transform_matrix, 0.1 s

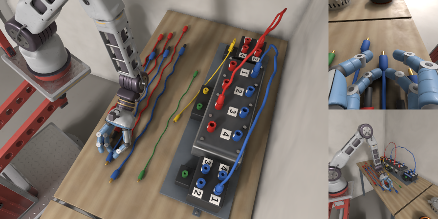R 189 -469 29, -80 -27 -54, -30 95 -2, 33, tips 18 -25 146, 18 25 146, -18 10 144, -18 -10 144. Base. Camera 30 -827 852, 41 34 -85, 64 -77 1
matrix: -0.521 -0.301 -0.799 0.189 -0.144 0.953 -0.266 -0.469 0.841 -0.023 -0.540 0.029; gripper: 0.033; thumb: 0.018 -0.025 0.146; index: 0.018 0.025 0.146; middle: -0.018 0.010 0.144; ring: -0.018 -0.010 0.144
base: 0.000 0.000 0.000

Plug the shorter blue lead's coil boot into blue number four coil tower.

matrix: -0.521 -0.301 -0.799 0.189 -0.144 0.953 -0.265 -0.468 0.841 -0.023 -0.540 0.032; middle: -0.018 -0.009 0.134; ring: -0.018 0.009 0.134
